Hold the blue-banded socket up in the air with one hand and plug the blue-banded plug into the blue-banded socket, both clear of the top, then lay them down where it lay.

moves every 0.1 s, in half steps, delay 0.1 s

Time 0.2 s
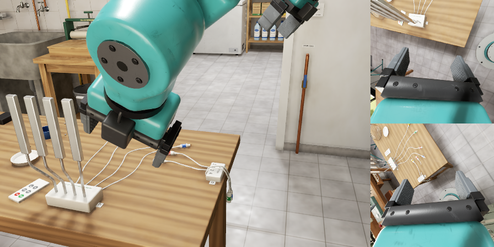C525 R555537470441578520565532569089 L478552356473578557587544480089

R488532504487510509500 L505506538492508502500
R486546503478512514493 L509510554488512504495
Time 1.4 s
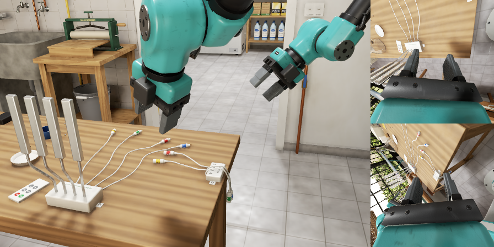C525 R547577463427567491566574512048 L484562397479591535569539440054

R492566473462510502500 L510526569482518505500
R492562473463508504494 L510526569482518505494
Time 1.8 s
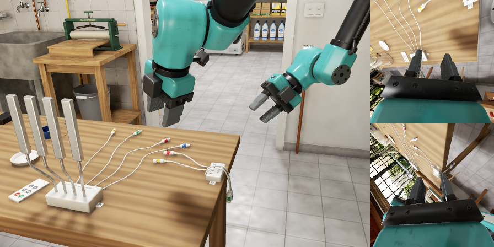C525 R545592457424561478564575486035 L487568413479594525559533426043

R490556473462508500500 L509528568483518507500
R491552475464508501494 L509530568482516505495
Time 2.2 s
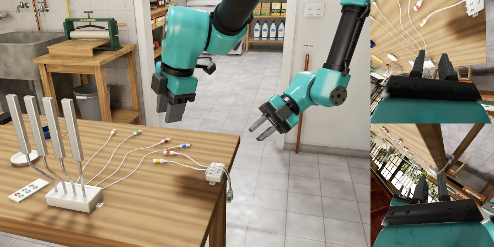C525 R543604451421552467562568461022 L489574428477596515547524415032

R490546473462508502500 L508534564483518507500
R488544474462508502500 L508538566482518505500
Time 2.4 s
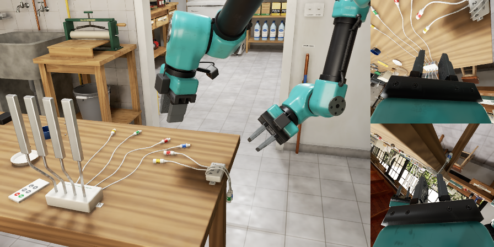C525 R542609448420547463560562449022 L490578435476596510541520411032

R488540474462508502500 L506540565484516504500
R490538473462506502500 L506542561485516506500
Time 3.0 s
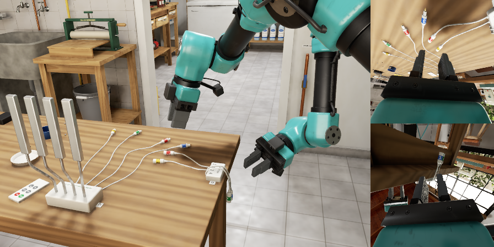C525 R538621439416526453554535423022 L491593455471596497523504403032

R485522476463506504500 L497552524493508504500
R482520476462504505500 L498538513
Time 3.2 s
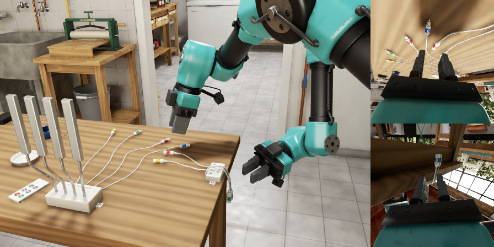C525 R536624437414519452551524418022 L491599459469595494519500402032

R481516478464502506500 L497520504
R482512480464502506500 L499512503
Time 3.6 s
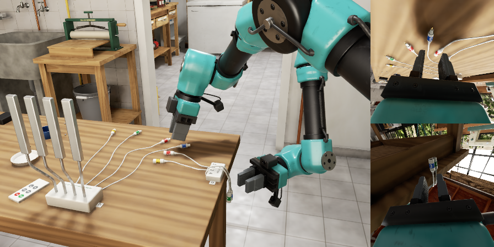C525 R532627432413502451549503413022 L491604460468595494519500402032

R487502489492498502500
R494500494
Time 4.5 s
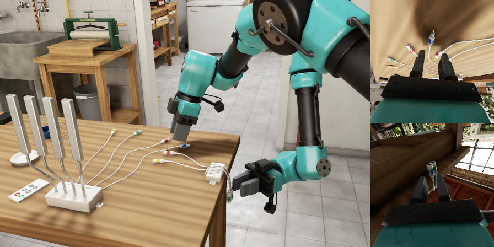C525 R529629430414499449551499414022 L492605461468595494519500402032

R477508487503496496500 L503532510
R478504489 L498530505
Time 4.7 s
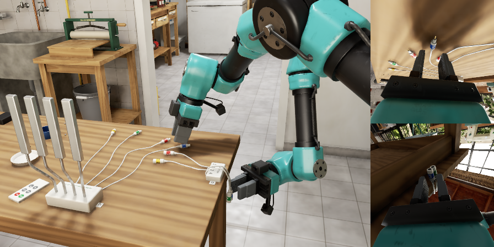C525 R526630428416501446554499416022 L492608463468595494518500402032

R484502491 L498524501
R489500492 L498518501
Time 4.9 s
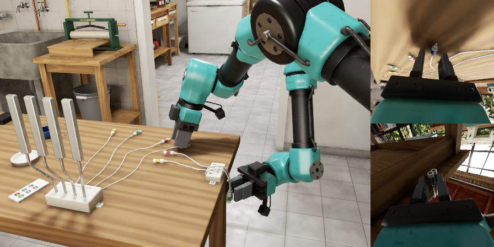C525 R524630427416501447553499415022 L492611463468595494518500402032

hold
R499500498
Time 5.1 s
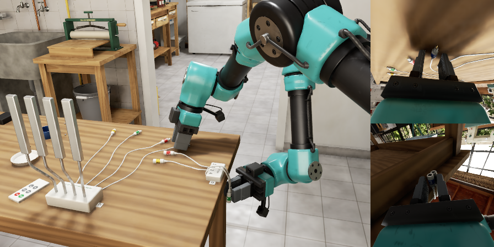C525 R523630426415501447553499415022 L492613463468595494518500402032

R500500500500500500478 L500498500500500500468
hold
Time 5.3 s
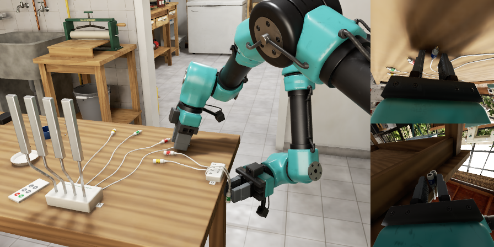C525 R523630426415501447553499415022 L492613463468595494518500402032

R500500500
hold
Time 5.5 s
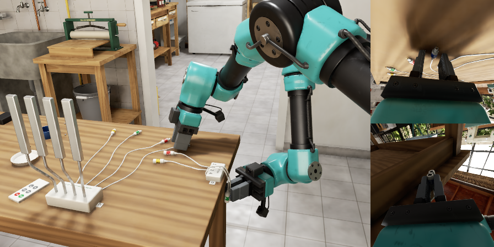C525 R523630426415501447553499415012 L492613463468595494518500402032

hold
hold
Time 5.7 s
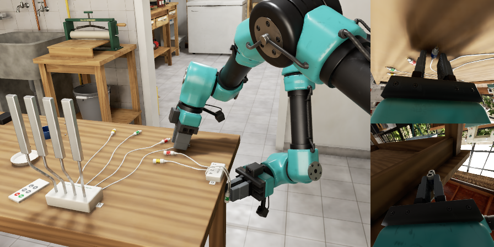C525 R523630426415501447553499415011 L492613463468595494518500402022

hold
hold
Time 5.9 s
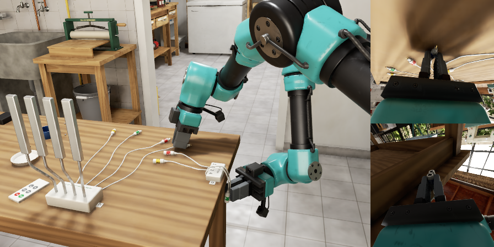C525 R523630426415501447553499415011 L492613463468595494518500402010

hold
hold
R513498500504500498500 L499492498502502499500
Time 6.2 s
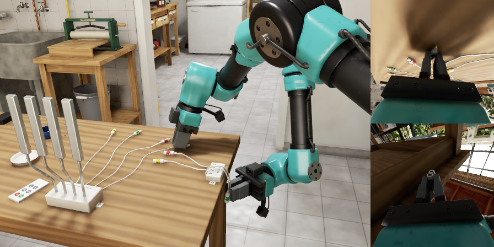C525 R523630426415501447553499415011 L492613463468595494518500402010

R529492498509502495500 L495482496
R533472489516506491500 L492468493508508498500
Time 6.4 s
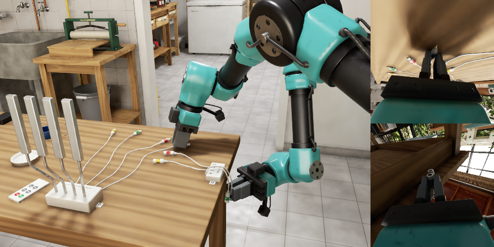C525 R525630426415503447553500415011 L492611463468595495517500401010

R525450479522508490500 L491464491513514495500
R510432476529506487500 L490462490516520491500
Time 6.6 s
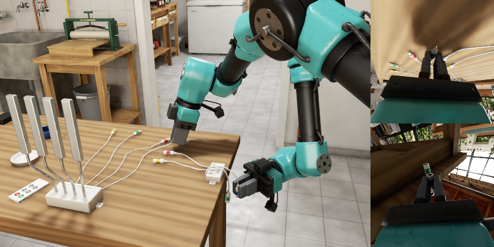C525 R529626425414510450551504414011 L491608462469595499513504401011

R496426484533506485500 L493472490516522491500
R484428491533504485500 L494478489519522492500
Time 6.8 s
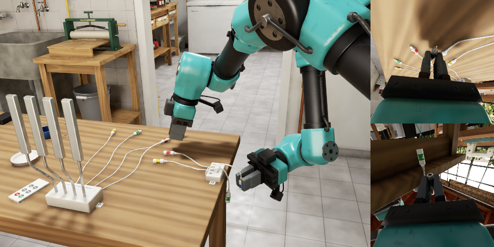C525 R529618423414520453549512414011 L490604461473596507505509401010

R474438498534502486500 L495482491520522491500
R466446505535500490500 L495484491519524490500
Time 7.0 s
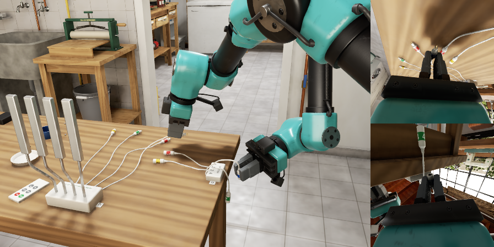C525 R527611422415530457549520415011 L489602460476596516497516401010

R463454511537496493500 L498486492518524490500
R466464516538492498500 L500490491518522490500
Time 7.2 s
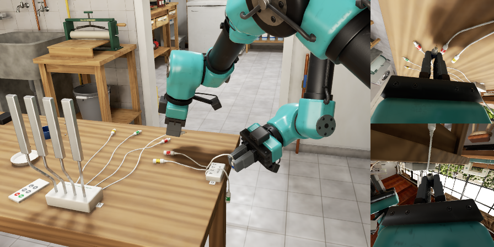C525 R523605423416539462551530419011 L489600459482595525489523403010

R470474516536488503500 L500488491520522491500
R479484516533484507500 L499490489519524490500
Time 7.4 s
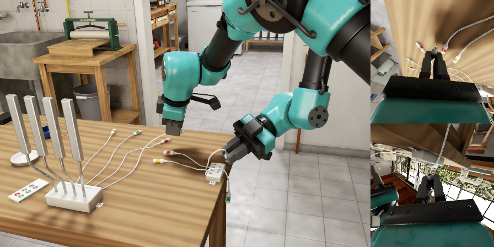C525 R520602425418544464554541426011 L489599458487594533482531407010

R487488514532482508500 L500492491518524490500
R495494512529482512500 L500492491518524490500
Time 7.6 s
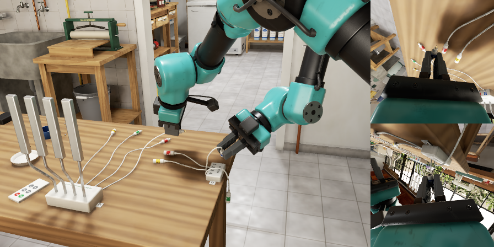C525 R518600426419546465557551436011 L489598457494591541475538411010

R500496509528480514500 L501492490519524492500
R502498508526478515500 L503492489519522492500
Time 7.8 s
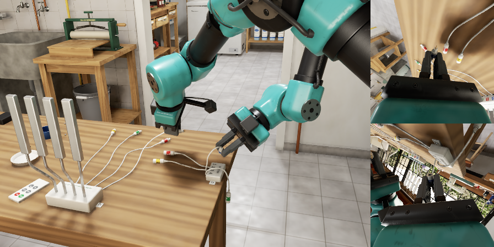C525 R517600427419547464559560446011 L488597456501588547468545416010

R504500507525478516500 L502492487519524490500
R503500505521476518500 L501494486519524490500
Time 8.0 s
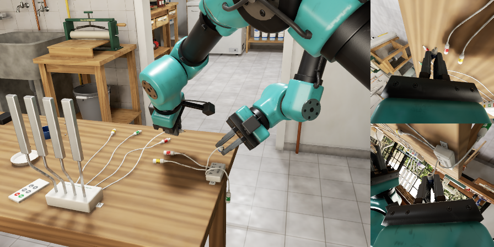C525 R518599428420546462559569458011 L489596454507585553463551423010

R499498503520476521500 L506494485518522490500
R493496504519476522500 L506494485517520493500
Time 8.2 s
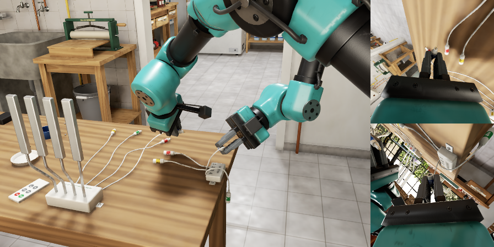C525 R518599429420543458557576469011 L489596453515580558459558430010

R488492502517474523500 L506494485515518494500
R481490503514474522500 L509498484511516494500
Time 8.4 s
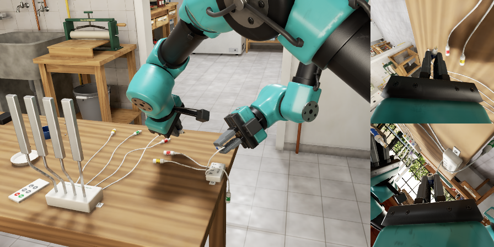C525 R517599429421540454553582480011 L490595451521576561455563437010

R474488503512472523500 L513500482509512495500
R470488503511472524500 L513502482
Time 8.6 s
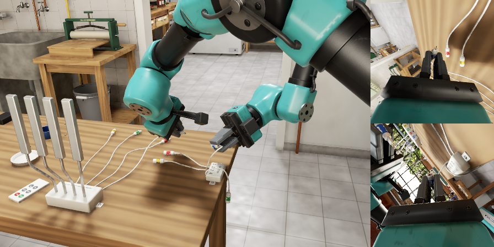C525 R514597429423536447547587490011 L491595449526574562453566442010

R467488502509474525500 L511502487
R466490505510474522500 L510502493
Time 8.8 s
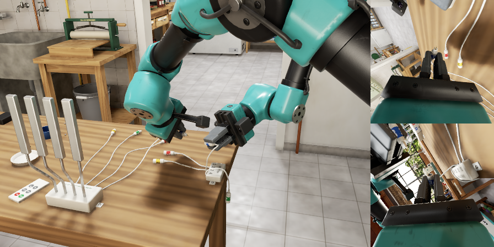C525 R511596429426531441540592498011 L492595448527573563453567443010

R473494505509476520500 L506500494
R482498505507482517500
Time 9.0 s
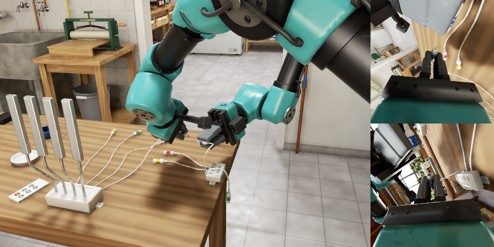C525 R507595430429528435532594505011 L493595447527573563453567443010

R491502505506488511500 L500500500
R496502502503494505500
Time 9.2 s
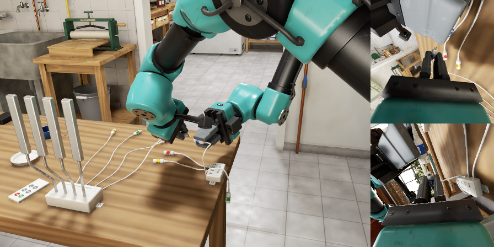C525 R506595430432525431526596509011 L493595447527573563453567443010

hold
R500500500500498500500
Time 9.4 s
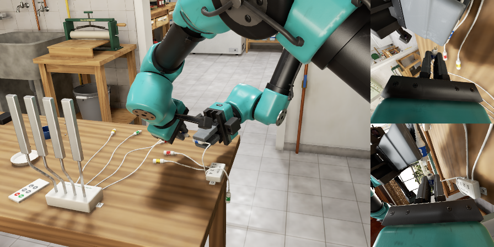C525 R505595431433525430525596510011 L494595447527573563453567443010

hold
hold
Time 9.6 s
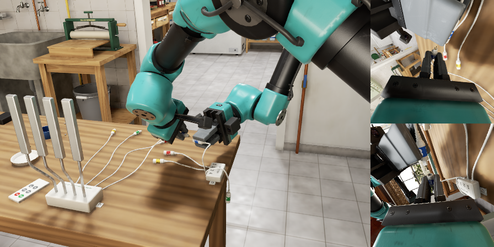C525 R505595431433525430525596511011 L494595447527573563453567443010

L502500492
L503502485500498500500
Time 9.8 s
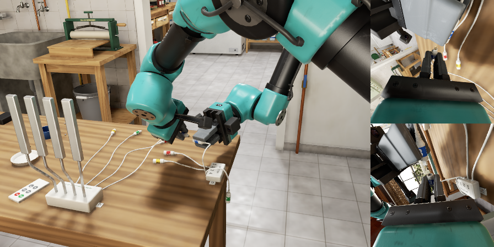C525 R505595431434525430525596511011 L494595447527573563453567443010

L504502482
L506502485500498500500
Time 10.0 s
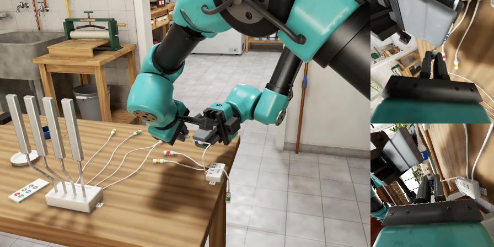C525 R505595431433525430525596511011 L494595445527573563453567442010

L508500489
L507500492
